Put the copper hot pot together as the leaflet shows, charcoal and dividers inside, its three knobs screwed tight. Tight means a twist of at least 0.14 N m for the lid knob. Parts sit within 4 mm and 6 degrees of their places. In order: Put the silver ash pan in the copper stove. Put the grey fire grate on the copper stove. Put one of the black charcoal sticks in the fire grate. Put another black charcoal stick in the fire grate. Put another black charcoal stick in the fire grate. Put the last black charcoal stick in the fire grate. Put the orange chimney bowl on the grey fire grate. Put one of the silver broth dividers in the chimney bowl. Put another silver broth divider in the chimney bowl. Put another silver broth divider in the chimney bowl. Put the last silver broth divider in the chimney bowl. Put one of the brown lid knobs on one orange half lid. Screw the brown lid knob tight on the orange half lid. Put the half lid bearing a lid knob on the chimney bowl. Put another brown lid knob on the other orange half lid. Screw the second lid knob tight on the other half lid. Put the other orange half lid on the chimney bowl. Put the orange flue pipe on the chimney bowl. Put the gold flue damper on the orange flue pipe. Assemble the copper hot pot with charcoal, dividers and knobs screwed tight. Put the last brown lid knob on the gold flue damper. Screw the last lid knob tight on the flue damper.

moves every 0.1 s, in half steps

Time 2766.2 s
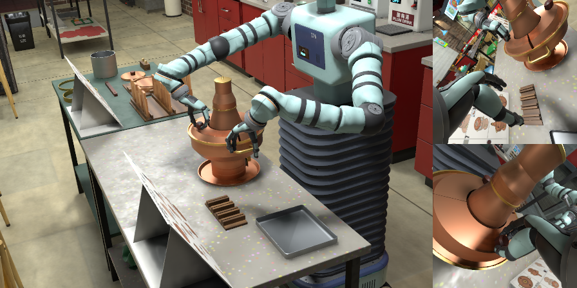C526 R471681662500600500590500456018t513526603i518558605m503556605e492633728 L506676596500600500579500439068t512501605i518421605m503421606e593650583

R502496503500510500500t502521492
R501496502500518500500t502523491i499482494m501492497
R501496502500522500500t503525490i498482494m500492497
R501496502500522500500t504527488i498480493m500491496
R501496502500514500500t504528487
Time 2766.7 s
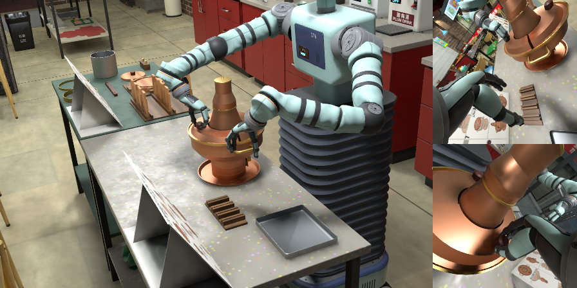C526 R471681662500600500581500441018t512526604i518557605m503555605e490635733 L506676596500600499579500439068t512501605i518421605m503421606e593650583

hold
Rt505528487
hold
hold
R501498502498514501500
R501498502498524501500
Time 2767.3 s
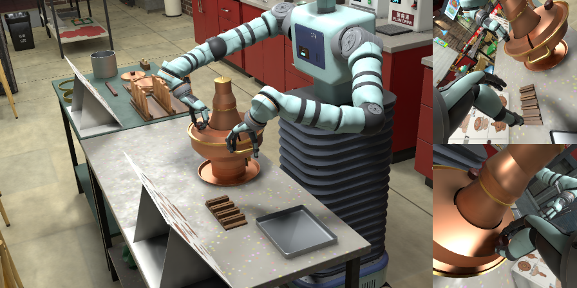C526 R471681661500600500578500437017t512526604i518557605m503555605e489636736 L506676596500600500579500439068t512501605i518421605m503421606e593650583

R499496503500516500500
R499496503500506500500
hold
Rt507527487i498479492
hold
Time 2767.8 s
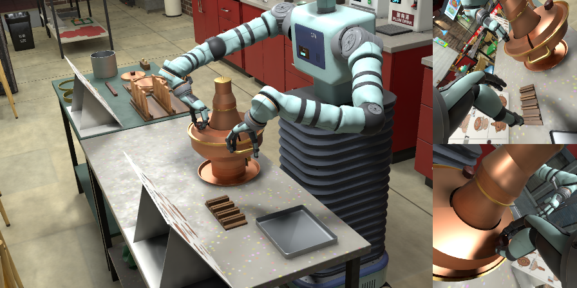C526 R471681662500600500573500432018t511526603i518557605m503556605e488636738 L506676596500600500579500439068t512501605i518421605m503421606e593650583

hold
R498498501500514500500
R498498501500524500500
R499498503500518500500
Rt508528487m500491497
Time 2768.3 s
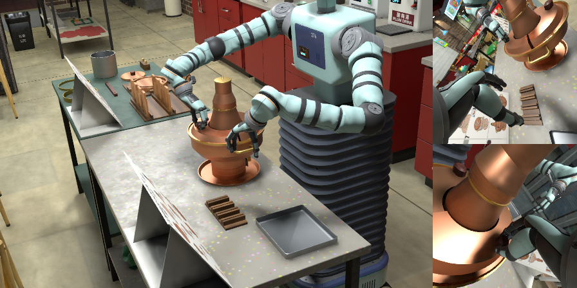C526 R471681662500600500565500424018t511526603i517557605m503556605e488637741 L506676596500600500579500439068t512501605i518421605m503421606e593650583

hold
hold
R498496501498514501500
R497496502498524501500
R498498504500518500500
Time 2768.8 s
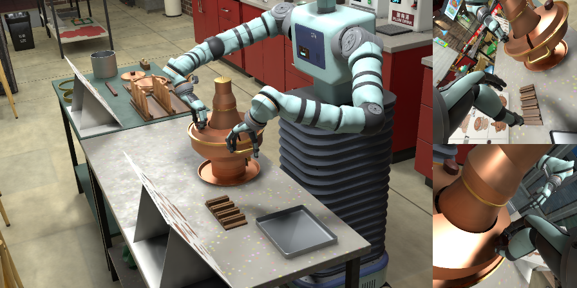C526 R471680661500600500559500419018t512526604i517557605m503555605e487637744 L506676596500600500579500439068t512501605i518421605m503421606e593650583

hold
hold
R498498501500512500500
R498498501500522500500
R498498504500518500500
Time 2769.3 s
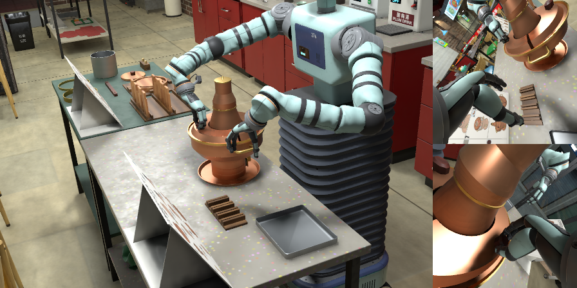C526 R471681662500600500549500413018t512526604i517557605m503555605e487638746 L506676596500600500579500439068t512501605i518421605m503421606e593650583

hold
R498496501
Rm501493498
hold
hold
R501498502500500500500
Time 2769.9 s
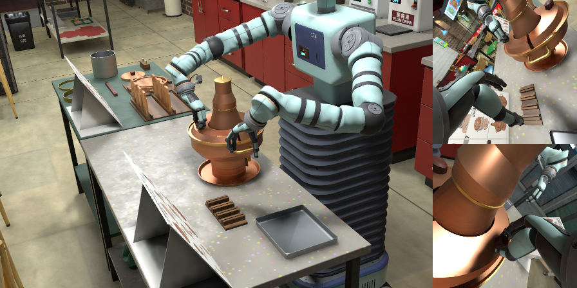C526 R471681662500600500548500412018t511526604i517557605m503555605e486638747 L506676596500600500579500439068t512501605i518421605m503421606e593650583

hold
hold
hold
R498496501498490501500t506518494i500487496m500495498
R498496501498478501500t501503500i500498500m500499500
R498496501500484500500t499499500i500501500m500501500
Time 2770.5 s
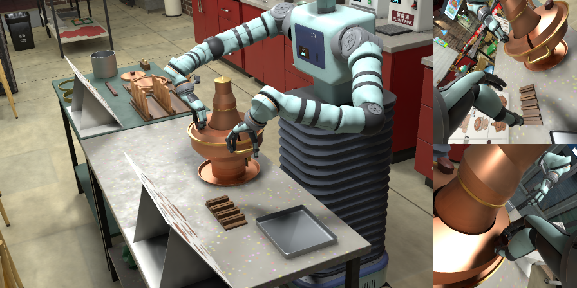C526 R471681662500600500553500415018t513525604i517557605m503555605e487638745 L506676596500600500579500439068t512501605i518421605m503421606e593650583

Rt499499500i499501500m500502500
Rt499499499i499502500m500503500
Rt499498500i500502500m500503500
Rt500492500i500506500m500506500
Rt500493500i501505500
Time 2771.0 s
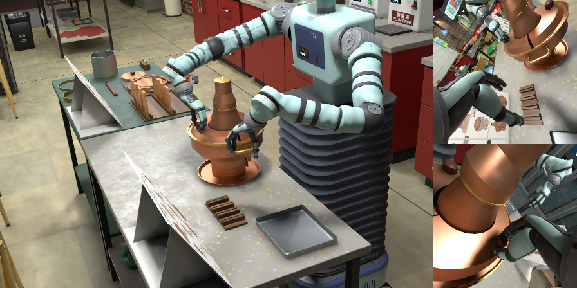C526 R471681661500600500557500418027t512521604i517561605m503559605e487638744 L506676596500600500579500439068t512501605i518421605m503421606e593650583

Rt501495500i501502500
Ri501499500
R502498503500498500500
R502498503500492500500
R502496503500484500500i500499500
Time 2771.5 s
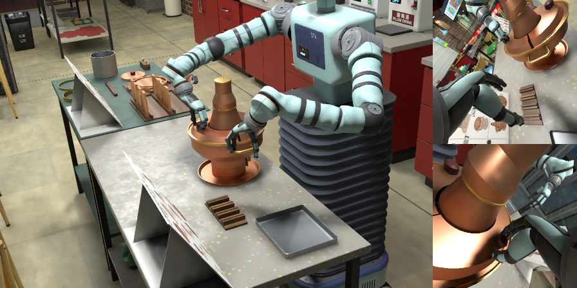C526 R470681662500600500560500420034t512516604i518563605m503563605e487638743 L506676596500600500579500439068t512501605i518421605m503421606e593650583

R506496501500476500500
R507496503500474500500
R505496504500478500500
R502496503501486502500t500502501i500497500m500497500
Rt500507501i500491500m500492500
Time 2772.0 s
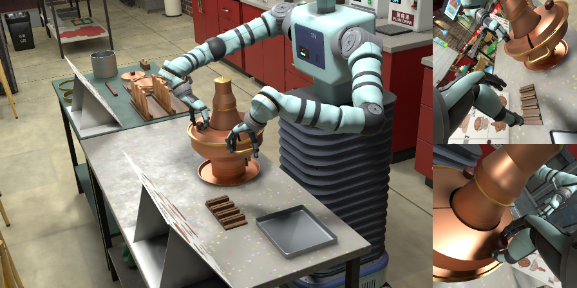C526 R471680661500600500574500433033t512516604i518562605m503562605e488636738 L506676596500600500579500439068t512501605i518421605m503421606e593650583

R502496503500502500500t500511500i500489500m500488500
Rt500504499i500497499m500499500
Rt501508498i500495498m501500499
Rt502514495i499491496m501499498
Rt502517494i499488496m500496498
Rt502516495
Ri500486496m500495499
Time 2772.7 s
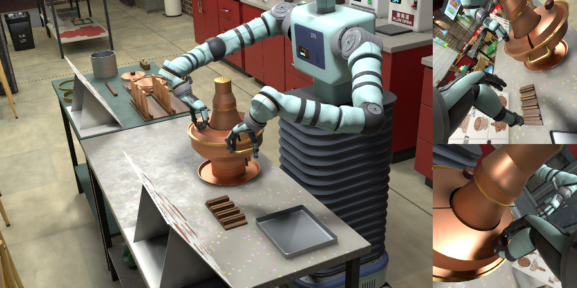C526 R471680662500600501574500432019t513524604i517556605m503555604e488636738 L506676596500600500579500439068t512501605i518421605m503421606e593650583

R504496502
R504496499t502516495
R506496498
Rt501513496i499490497m500498499
R504496502t500504499i500497499m500499500
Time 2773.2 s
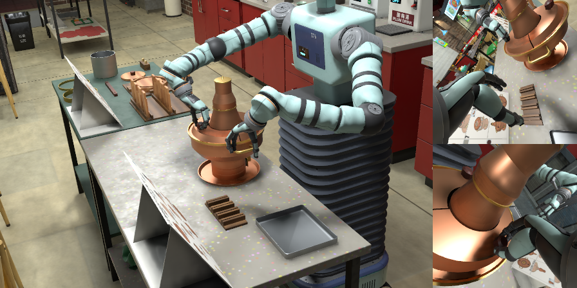C526 R472680661500600501574500432019t513524604i518556605m503554604e489636737 L506676596500600500579500439068t512501605i518421605m503421606e593650583

R504494502t500499500i500501500m500501500
Rt500499500i500501500m500501500
Rt500499500i500502500m500502500
Rt500498500i500502500m500503500
Rt500495500i500505500m500506500
Ri500504500
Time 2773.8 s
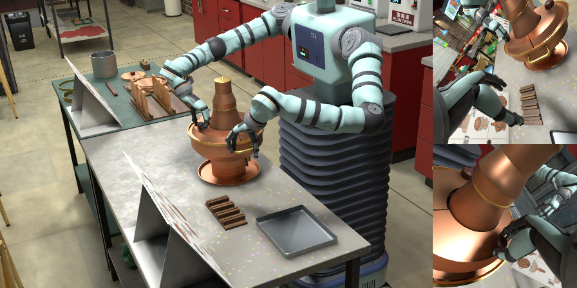C526 R472680661500600501574500432026t512520604i518560605m503558605e488636737 L506676596500600500579500439068t512501605i518421605m503421606e593650583

Rm500504500
hold
hold
R502496503
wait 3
R501494502t500498500i499501500m500502500
R501478504
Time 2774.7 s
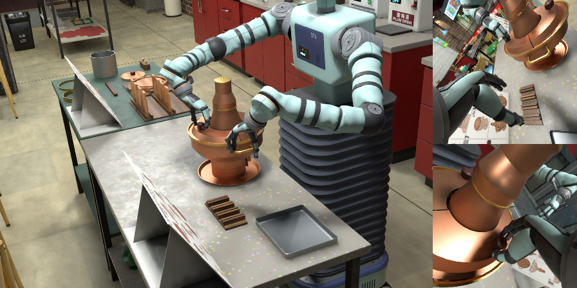C526 R472680661500600501574500432033t512516604i518562605m503562605e488636737 L506676596500600500579500439068t512501605i518421605m503421606e593650583

R502454506
R493444519i500501500
R481448537
R473464549
R468482560
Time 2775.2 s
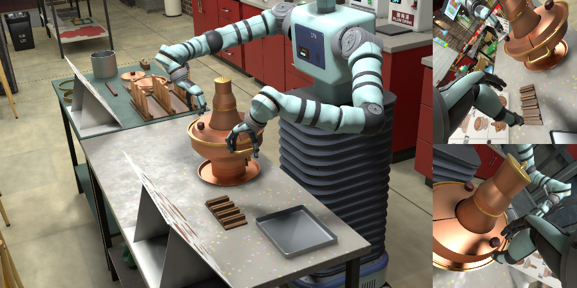C526 R468668667500600500574500432036t512515604i518564605m503564605e486631743 L506676596500600500579500439068t512501605i518421605m503421606e593650583

R469498564
R471510565500498500500
R475516570
R478520575
R489520580e501510562
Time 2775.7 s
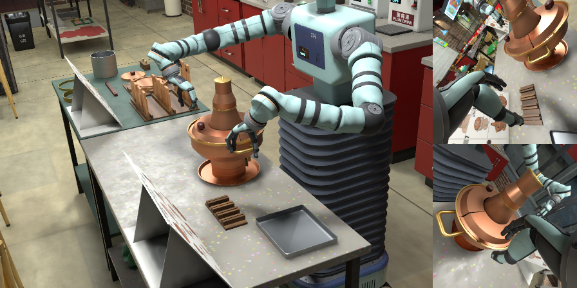C526 R461671684500600500574500433036t512515604i518564605m503564605e484633757 L506676596500600500579500439068t512501605i518421605m503421606e593650583

R500522582e503510570
R513524580
R526524574500498500500
R540522570
R552522564
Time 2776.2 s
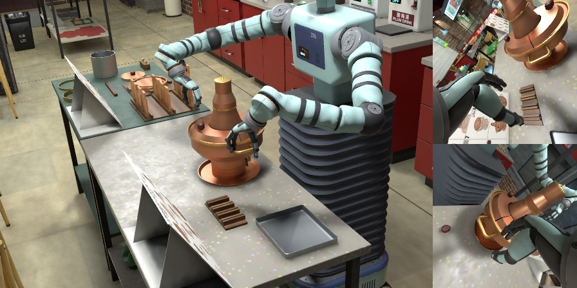C526 R465678707499600500575501433036t512515604i518564605m503564605e488637780 L506676596500600500579500439068t512501605i518421605m503421606e593650583

R557520556
R558518548
R558520540
R558524536
R556534533
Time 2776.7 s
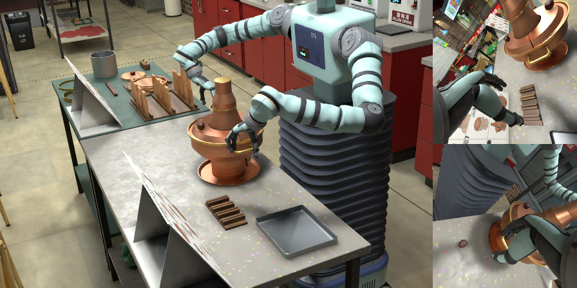C526 R479684719499600500575501433036t512515604i518564605m503564605e496640797 L506676596500600500579500439068t512501605i518421605m503421606e593650583

R552544528
R539558519499498498500
R522572512
R509584506
R504590502
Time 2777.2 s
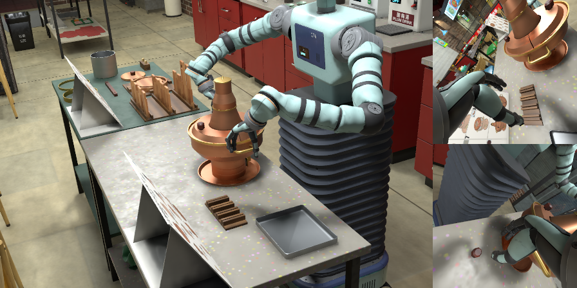C526 R489704724500600500575500434036t512515604i518564605m503564605e503650801 L506676596500600499579500439068t512501605i518421605m503421606e593650583

R502576499
R502554499
R503528501
hold
R501498502
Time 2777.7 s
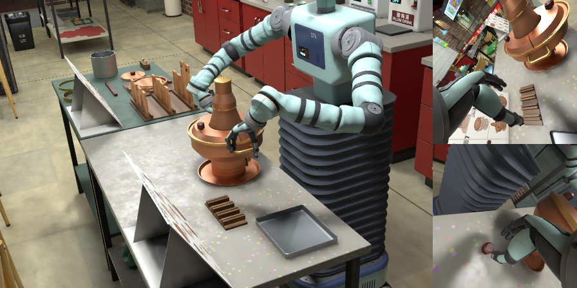C526 R489717724500600500575500434036t512515604i518564605m503564605e505657798 L506676596500600499579500439068t512501605i518421605m503421606e593650583

R501498502
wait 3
R502498499
hold
hold
R502514499
